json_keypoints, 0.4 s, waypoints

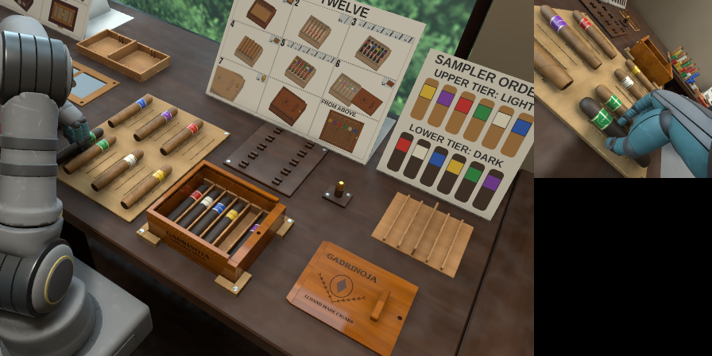R 337 229 16, 0 -2 -100, -1 -100 2, 11, tips 13 23 105, 13 57 105, 5 37 62. Base. Camera -89 -425 656, 63 33 -71, 53 -85 8
{"arm": {"points": [337.2, 231.7, 136.4, 337.5, 244.6, 16.1, 337.1, 213.9, 16.7], "thumb": [12.8, 23.4, 104.6], "index": [13.0, 56.9, 105.3], "middle": [4.8, 36.6, 62.1]}, "base": [0.0, 0.0, 0.000]}

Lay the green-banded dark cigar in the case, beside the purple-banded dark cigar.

{"arm": {"points": [336.9, 231.3, 134.3, 337.8, 239.4, 14.2, 337.7, 219.4, 14.5], "thumb": [13.8, 35.6, 101.7], "index": [13.9, 45.7, 102.3], "middle": [4.8, 36.6, 59.1]}}
